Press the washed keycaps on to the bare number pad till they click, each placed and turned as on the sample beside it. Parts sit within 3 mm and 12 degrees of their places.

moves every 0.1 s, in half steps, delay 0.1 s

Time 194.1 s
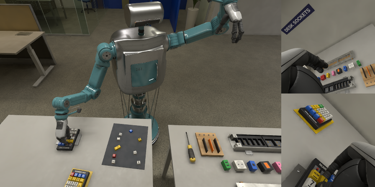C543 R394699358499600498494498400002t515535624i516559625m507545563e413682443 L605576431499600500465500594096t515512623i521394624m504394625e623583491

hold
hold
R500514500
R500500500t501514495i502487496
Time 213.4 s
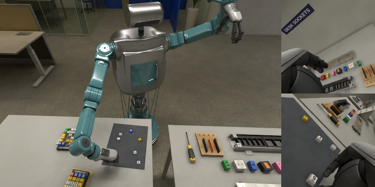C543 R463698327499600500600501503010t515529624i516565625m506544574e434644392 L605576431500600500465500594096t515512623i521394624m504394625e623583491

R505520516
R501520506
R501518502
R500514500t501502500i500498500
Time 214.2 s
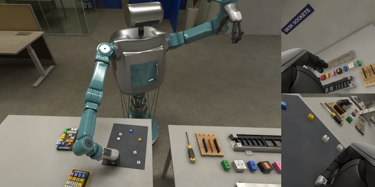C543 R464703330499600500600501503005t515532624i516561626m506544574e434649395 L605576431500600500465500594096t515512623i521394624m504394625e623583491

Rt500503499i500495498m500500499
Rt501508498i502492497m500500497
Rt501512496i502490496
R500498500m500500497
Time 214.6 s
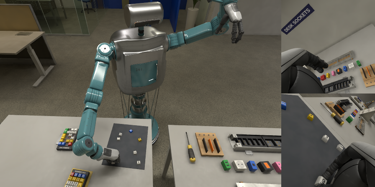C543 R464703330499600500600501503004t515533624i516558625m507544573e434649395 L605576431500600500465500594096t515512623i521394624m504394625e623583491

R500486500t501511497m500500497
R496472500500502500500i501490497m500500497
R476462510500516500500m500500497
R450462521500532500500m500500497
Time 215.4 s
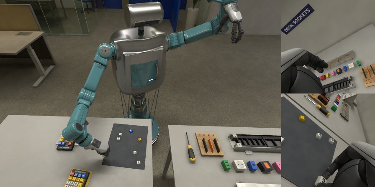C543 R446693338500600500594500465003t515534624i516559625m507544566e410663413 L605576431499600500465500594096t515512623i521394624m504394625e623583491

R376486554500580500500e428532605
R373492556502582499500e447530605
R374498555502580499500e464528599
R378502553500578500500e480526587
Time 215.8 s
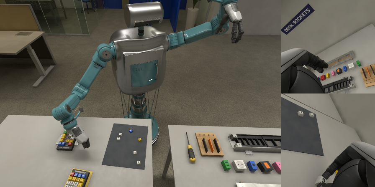C543 R423691348500600500564500423003t515534624i516559625m507544563e399668430 L605576431500600500465500594096t515512623i521394624m504394625e623583491

R387506550501574502500
R399510545501566502500
R415516538503554501500
R436518530502542499500
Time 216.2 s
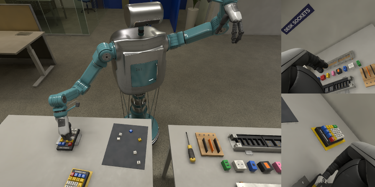C543 R399691358500600499516499401003t515534624i516559625m507544563e397673447 L605576431500600500465500594096t515512623i521394624m504394625e623583491

R465514516500524500500
R489506505501508502500
hold
hold
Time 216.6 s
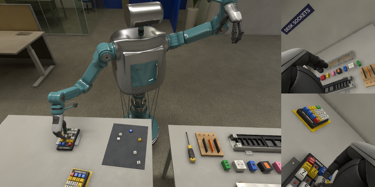C543 R390693363500600499496499400003t515534624i516559625m507544563e398675451 L605576431500600500465500594096t515512623i521394624m504394625e623583491

hold
hold
R500510500500502500500t502516494i503485494m500501500
R498520501500504500500t502519493i503482493
R498522501t502519493i503481493
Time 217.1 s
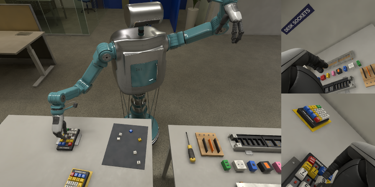C543 R390694362499600500496500400002t515534624i516558625m507544563e398675451 L605576431500600500465500594096t515512623i521394624m504394625e623583491

R500516500
R500512500m500500499
R500512500
R500518500
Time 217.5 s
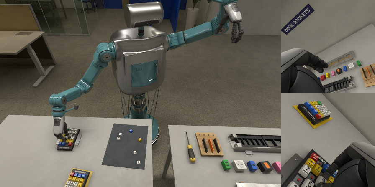C543 R389698362500600500494500400002t515534624i516558625m507545563e399676452 L605576431500600500465500594096t515512623i521394624m504394625e623583491

R500522500
R500530500
R500536500
R499534503
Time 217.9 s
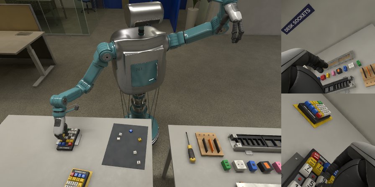C543 R389699362499600499495499400003t515534624i516558625m507545562e400676453 L605576431499600500465500594096t515512623i521394624m504394625e623583491

R499534503
hold
hold
R499516503
R501500502t502515495i503486494
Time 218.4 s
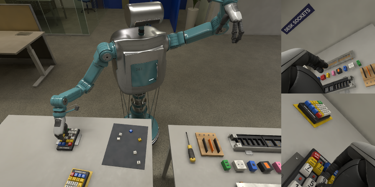C543 R389699362499600499495499400003t515534623i516558625m507545562e400676453 L605576431499600500465500594096t515512623i521394624m504394625e623583491

R500494500t501505499i501495499
R501488502t500499500i500501500
R501474502t500499500i499501500
R500464500t500497500i500501500
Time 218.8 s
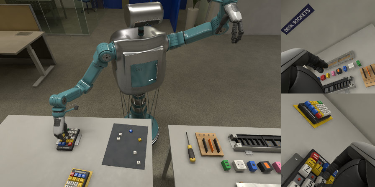C543 R390696363499600500494500400004t515533624i516559625m507545562e399676452 L605576431500600500465500594096t515512623i521394624m504394625e623583491

R500476500t500496500i499505500m500500502
R500492500i499505500m500499507
Rt500498501m500499505
Ri500502500m499499507
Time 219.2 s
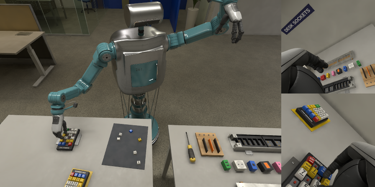C543 R389693363500600500494500400010t515529624i515564625m507544568e398675451 L605576431500600500465500594096t515512623i521394624m504394625e623583491

Ri500501500m499500502
Rt500496501i499507501
Rt500484502i499519502m500500501
Rt500470501i500532500m500500502
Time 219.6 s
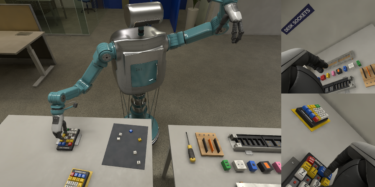C543 R389693362500600500494500400020t515523626i514573627m506544570e398675451 L605576431500600500465500594096t515512623i521394624m504394625e623583491

Rt501466498i501532497m500499503
Rt500475496i501521496m500500503
Rt500487497
hold
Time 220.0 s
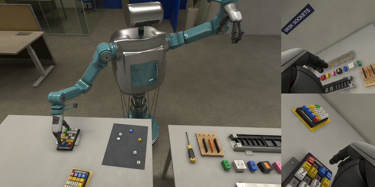C543 R389693362500600500494500400068t515491624i515604624m506543573e398675451 L605576431500600500465500594096t515512623i521394624m504394625e623583491

hold
hold
R518498503500494500500t500503501i500490502
R536496506500490500500t500509501i500484501
R552496508500486500500t500511501i500484495
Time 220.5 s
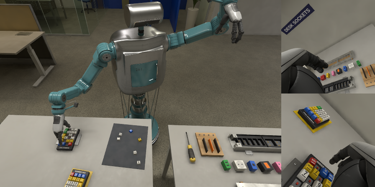C543 R392693363500600500497500400067t515490624i515599625m506543574e398675451 L604576431500600500465500594096t515512623i521394624m504394625e623583491

R562498509500484500500t500512500i500487489
R572500510500480500500t500510497i501488484
R577500511500478500500t500510490i501489488
R584502512500476500500t501512483i501490494e518512499
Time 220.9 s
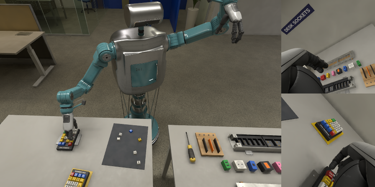C543 R406692365499600500510500401041t515505623i516578611m506543574e400676452 L605576431500600500465500594096t515512623i521394624m504394625e623583491

R590504513502474499500t501510486i501491499
R595506514502474499500t501511492i501495500
R598508515499474498500t501510497i501495500
R600508514499472498500t501510499i501496500
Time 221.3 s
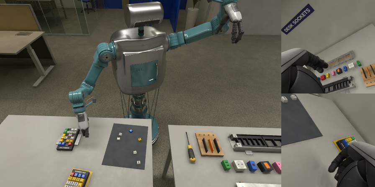C543 R425694368499600500528500404022t517519607i517569608m506543574e403679452 L605576431500600500465500594096t515512623i521394624m504394625e623583491

R600508514502472499500t500499499i500498499
R600510514502472499500t499500499i500495498m500500498
R600512514499472498500t500501500i500499500m500500501e532514483
R595514514499474498500i500500501m500500501e536514483
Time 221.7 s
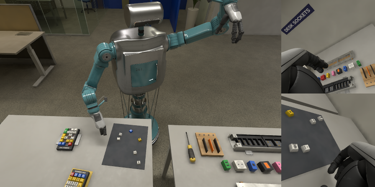C543 R449696371499600500550500413014t517524606i518564607m506543573e409681448 L605576430500600500465500594096t515512623i521394624m504394625e623583491

R593514514502474499500t501504500e534512479
R587514512502476499500t500503499i500497499
R580514512500478500500t500507498i501493497m500500497
R572512510499480498500t500501500i500499500m500501500
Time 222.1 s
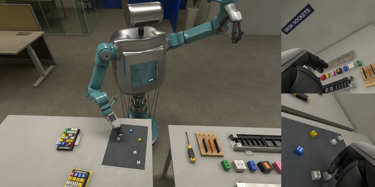C543 R468699374499600500564501423008t517529606i518562607m506543573e416683443 L605576430500600500465500594096t515512623i521394624m504394625e623583491

R565512510499482498500i499503501m500500501
R554514507500484500500
R542514507500488500500
R524508504
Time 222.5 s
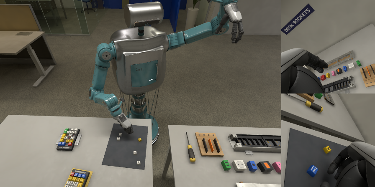C543 R479701375499600500572501431010t517529606i518564607m506543574e420684441 L605576431500600500465500594096t515512623i521394624m504394625e623583491

hold
hold
hold
R514504503500498500500
R526508508500496500500
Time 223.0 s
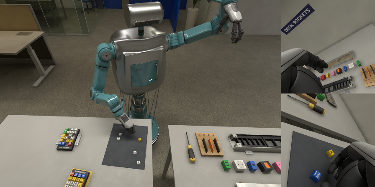C543 R481702376499600500573500432010t517529606i518565608m506543574e422685441 L605576431500600500465500594096t515512623i521394624m504394625e623583491

R520514506
R508518502
R500518500
R498514501t500502500i500497500
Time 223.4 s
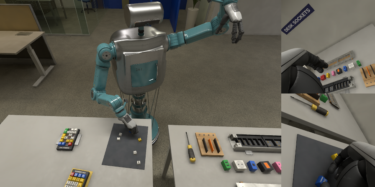C543 R485705377499600500574500433010t517529606i518565608m506543574e423685441 L605576431500600500465500594096t515512623i521394624m504394625e623583491

Rt500505500i500495500
hold
Ri500495500
Rt500502500i500495500
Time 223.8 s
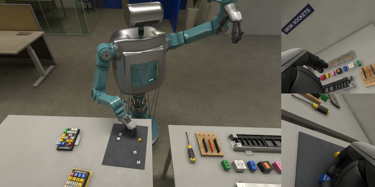C543 R485707377499600500574500433005t517532606i518561608m506543574e423686442 L605576431500600500465500594096t515512623i521394624m504394625e623583491

Rt500498500i500499500
Rt501500498i501498498m500500499
Rt501502498i501498498m500500497
R500498500t501504499i501496499
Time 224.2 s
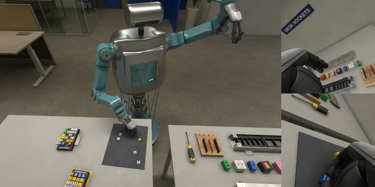C543 R485706377499600500574500433004t517532606i518559608m506543574e423686442 L605576431500600500465500594096t515512623i521394624m504394625e623583491

R500486500t500503499i500496499m500500497
R496472498m500500497
R476464491500494500500m500500497
R449462486502488499500t500503498m500500497e468484482
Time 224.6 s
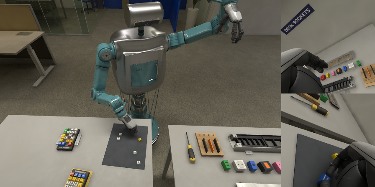C543 R484704377499600499574500433004t518533607i518559608m506543570e423685441 L605576431500600500465500594096t515512623i521394624m504394625e623583491

R425468480502484499500e451478485
R407478475500480500500m500500497e437470489
R392484470500476500500e431464491
R381486467500472500500e431458491
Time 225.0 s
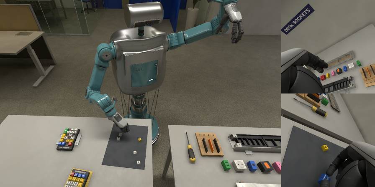C543 R467697372500600500583500444004t518533606i518559608m506543566e410678437 L605576431500600500465500594096t515512623i521394624m504394625e623583491

R370488464500472500500t499503498m500501499e436454487
R365490463501470502500e443452483
R365492463501470502500e452450475
R367494462500470500500e460448468
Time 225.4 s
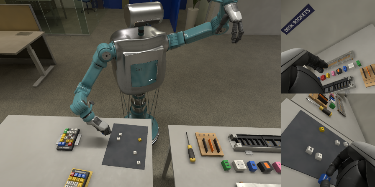C543 R442694366500600500592500460004t518533606i518559608m506544565e400671435 L605576431500600500465500594096t515512623i521394624m504394625e623583491

R370500464500470500500e468446463
R374504467501472502500e477444455
R385506469499474503500
R398508471499476503500
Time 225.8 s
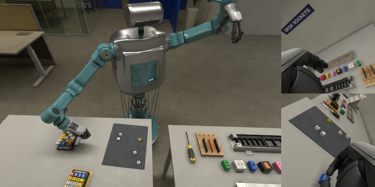C543 R415694358500600500598500481004t518533606i518559609m506544565e393660427 L604576431500600500465500594096t515512623i521394624m504394625e623583491

R414512475499482503500
R435514481499486503500
R463512490
hold
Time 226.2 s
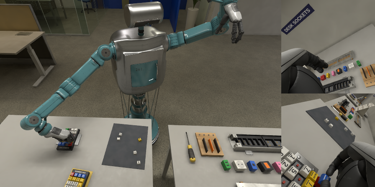C543 R396696353501600500600499495004t518533606i518559609m506544565e393649417 L605576430500600500465500594096t515512623i521394624m504394625e623583491

R498502501501498502500
hold
R500500500
hold
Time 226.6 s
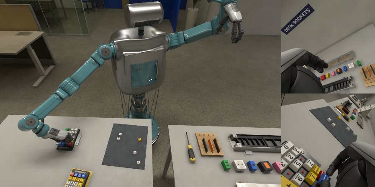C543 R394697353500600500600500497004t518533606i518559609m506544565e394648415 L605576431500600500465500594096t515512623i521394624m504394625e623583491

R500508500i501495497
R500518500
R500520500
R500514500
R500508500
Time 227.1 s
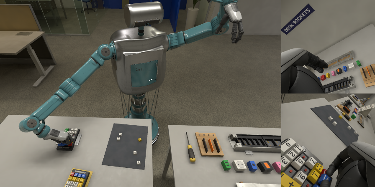C543 R394699353500600500600500497004t518533607i518559608m506544565e394648415 L605576431500600500465500594096t515512623i521394624m504394625e623583491

R500506500
hold
Rt500502499i501496498
Rt500501500i500499500
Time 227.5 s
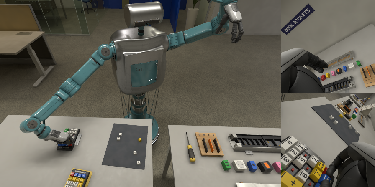C543 R394701353500600500600500497004t517533607i518559608m506544565e395648414 L604576431500600500465500594096t515512623i521394624m504394625e623583491

Rt500499500i500501500
hold
Rt500496500i499506500m500499504
Rt500497500m500500506
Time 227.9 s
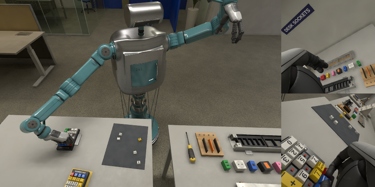C543 R394701353500600500600500497005t517532607i518560608m506544565e395648414 L605576431500600500465500594096t515512623i521394624m504394625e623583491

Rm500499507
Rm500500505
R499498498m500500503
R499492498m500500502
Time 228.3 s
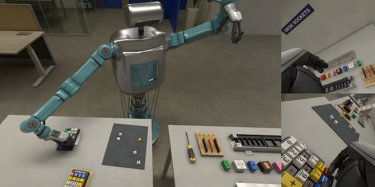C543 R394701353500600500600500497009t517530607i517565608m506543572e395648414 L605576431500600500465500594096t515512623i521394624m504394625e623583491

R500484500
R501476502
R504472502
R525476503
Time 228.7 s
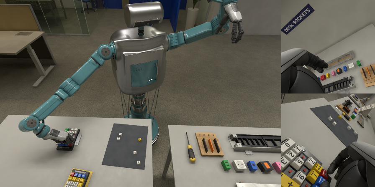C543 R394697352500600500600500497009t517529607i517565608m506543574e394648415 L605576431500600500465500594096t515512623i521394624m504394625e623583491

R550484505
R572490507
R590494509
R605500511500498500500
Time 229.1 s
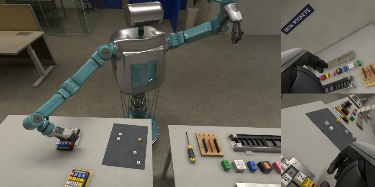C543 R404693353499600500600501497009t517529607i517565608m506543574e393652418 L605576431500600500465500594096t515512623i521394624m504394625e623583491

R613504513
R619508514
R623512514501498497500
R620516513
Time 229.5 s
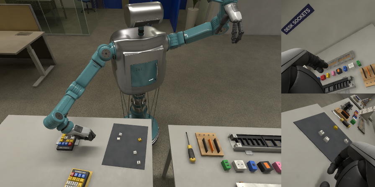C543 R431694356499600500600501498009t517529607i517565608m506543574e400662421 L605576431500600500465500594096t515512623i521394624m504394625e623583491

R615518512499498498500
R606520513
R595520510500498500500
R578522509
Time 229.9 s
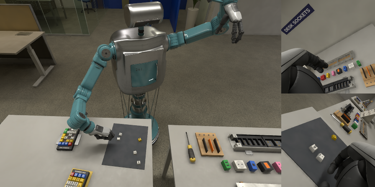C543 R455698359499600500600501499009t517529607i517565608m506543574e410668420 L605576431500600500465500594096t515512623i521394624m504394625e623583491

R560522506
R533514504
hold
R500500500
